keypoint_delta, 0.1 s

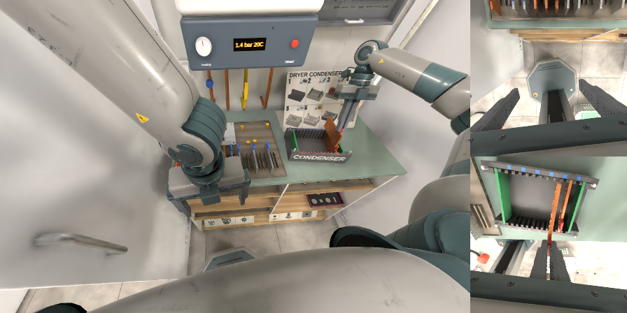R 437 450 487, -3 93 -36, 100 0 -7, 6. L -51 401 145, 0 100 0, 97 0 22, 128. Camera 634, 0 80 60, 100 0 0

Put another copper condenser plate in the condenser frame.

R499510500509501502497501503 L500500500500500500501500500
